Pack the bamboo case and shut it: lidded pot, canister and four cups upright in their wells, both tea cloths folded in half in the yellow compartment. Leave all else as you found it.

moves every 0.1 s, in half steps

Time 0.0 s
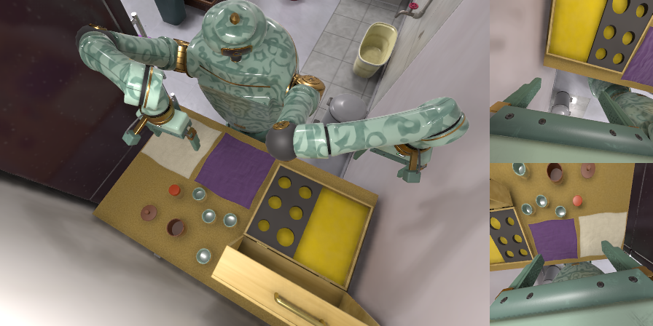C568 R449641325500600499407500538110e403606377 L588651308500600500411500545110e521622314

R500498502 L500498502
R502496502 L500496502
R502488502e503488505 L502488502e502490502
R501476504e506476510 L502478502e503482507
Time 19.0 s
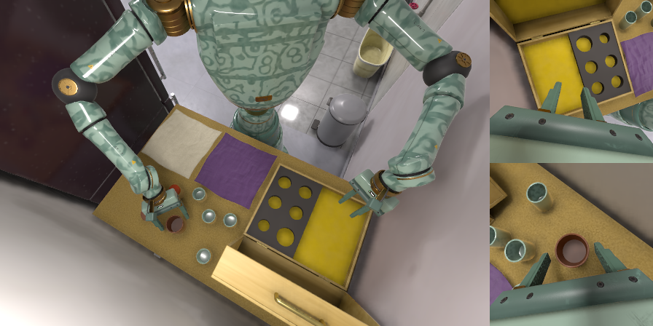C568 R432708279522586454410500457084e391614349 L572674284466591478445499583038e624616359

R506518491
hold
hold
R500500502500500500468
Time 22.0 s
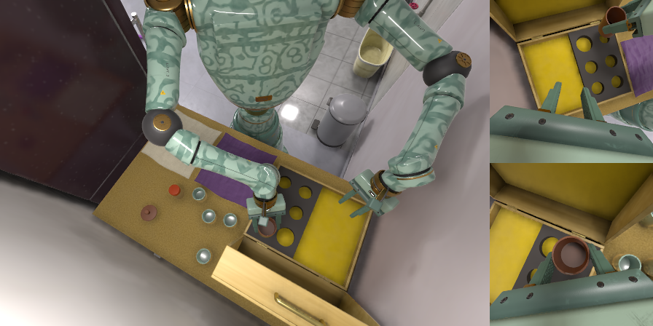C568 R515696270507586449401500487061e447619323 L572673284466591478445499583038e624615359

R595504468500510500500e623502511
R584510471498510500500
R555522481
R522530493
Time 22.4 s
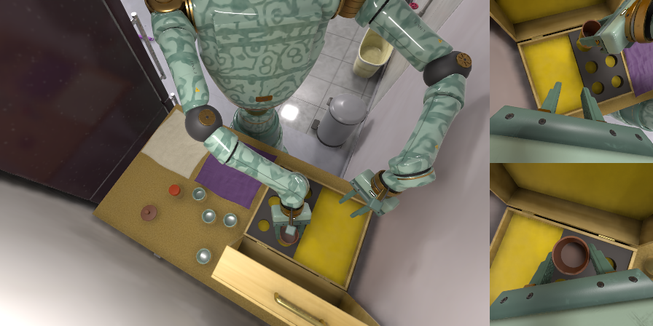C568 R531699265504586448400500492061e471622327 L572674284465591478445499583038e624616359

R502522498500500500500
hold
R498500500
hold
hold
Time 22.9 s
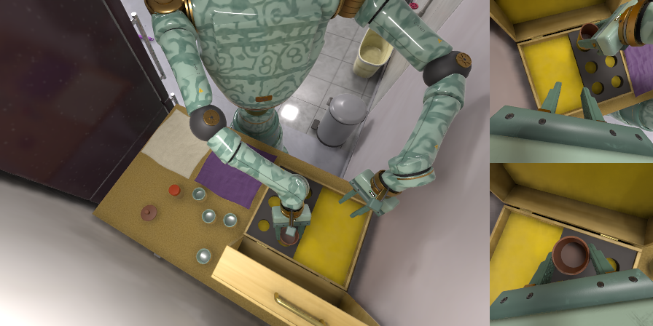C568 R531701265504586448400500492061e474624329 L572674284466591478445499583038e624616359

R498504500
R498508500
R498510500
R498510500
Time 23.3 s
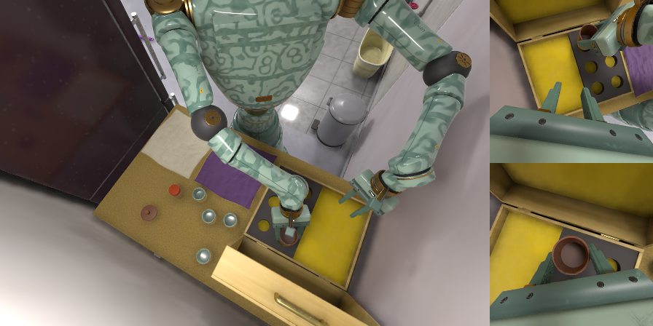C568 R530703265504586448400500492061e474625330 L572674284466591478445499583038e624616359

R498510500
R498508500
R498508500
R500510500
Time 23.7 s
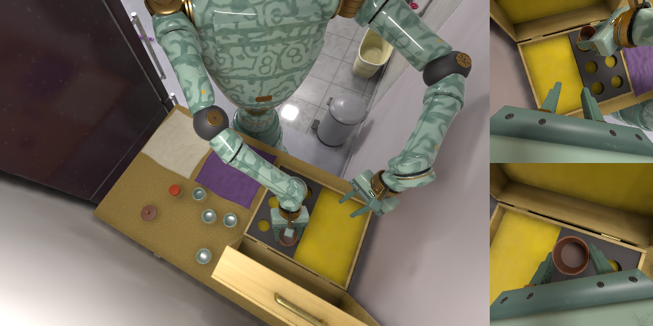C568 R530705264504586448400500492061e475627331 L572674284466591478445499583038e624616359

R498510500
R498510500
R498510500
R498510500
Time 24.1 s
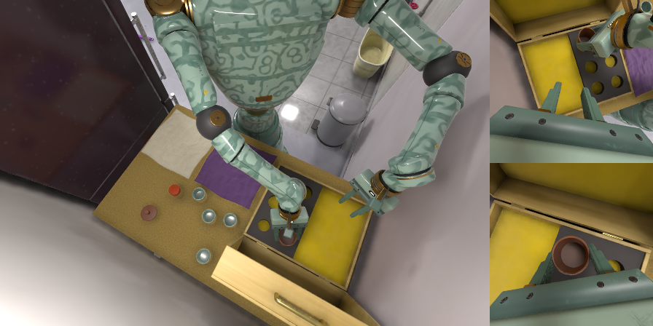C568 R530708264504586449400500492061e477629332 L572674284466591478445499583038e624616359

R498510500
R500510500
R500510498
R498512500
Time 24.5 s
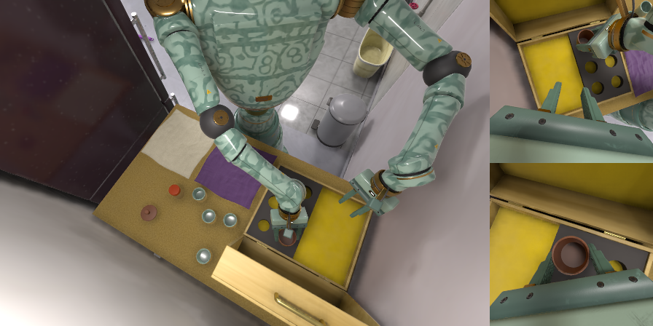C568 R530710264503585448400499492061e479630334 L572673284466591478445500583038e624616359

R498498500
hold
hold
hold
